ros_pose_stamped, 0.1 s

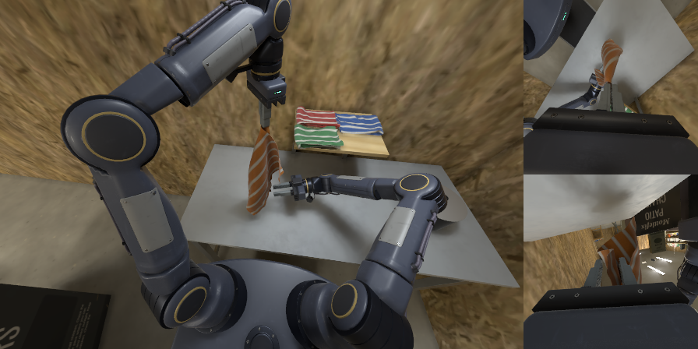R 474 6 135, -18 96 -20, -98 -15 15, 31. L 457 59 501, 0 -1 -100, 82 58 0, 2. Base. Head 8 52. Camera 48 10 791, 61 9 -79, 14 -99 0
right_pose: {position: {x: 0.4737, y: 0.0061, z: 0.1351}, orientation: {x: -0.556, y: 0.540, z: 0.514, w: 0.366}}
right_gripper: {position: 0.0309}
left_pose: {position: {x: 0.4572, y: 0.0592, z: 0.5012}, orientation: {x: 0.460, y: 0.888, z: -0.001, w: 0.003}}
left_gripper: {position: 0.0018}
base: {forward: 0.0000, left: 0.0000, turn_left: 0.000}
head: {pan: 0.141, tilt: 0.907}

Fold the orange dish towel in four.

right_pose: {position: {x: 0.4714, y: 0.0218, z: 0.1322}, orientation: {x: -0.555, y: 0.541, z: 0.513, w: 0.367}}
left_pose: {position: {x: 0.4573, y: 0.0591, z: 0.5013}, orientation: {x: 0.460, y: 0.888, z: -0.001, w: 0.003}}
left_gripper: {position: 0.0013}
base: {forward: 0.0000, left: 0.0001, turn_left: 0.000}
head: {pan: 0.138, tilt: 0.907}
